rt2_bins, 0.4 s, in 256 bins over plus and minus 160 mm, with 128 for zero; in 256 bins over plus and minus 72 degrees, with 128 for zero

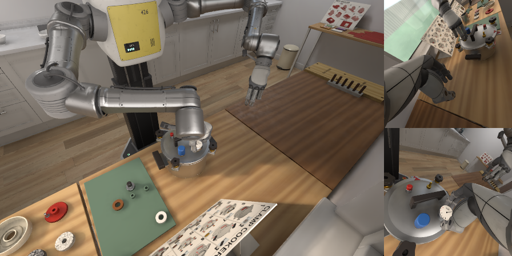R 626 -46 168, 0 -1 -100, -45 89 -1, 39, tips 14 23 134, 26 79 136, 7 78 135, -11 43 69. L 603 271 232, 0 0 -100, -57 82 0, 32, tips 15 -27 135, 26 -74 136, 7 -75 136, -11 -43 71. Base. Camera 956 -342 703, -55 44 -71, 61 79 2

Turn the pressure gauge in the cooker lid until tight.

0 128 128 128 127 128 56 197 128 132 128 128 126 128 127 125 127 128 128 126 128 128 128 128 128 128 177 128 128 128 128 128 128 128 128 128 128 128 128 128 128 128
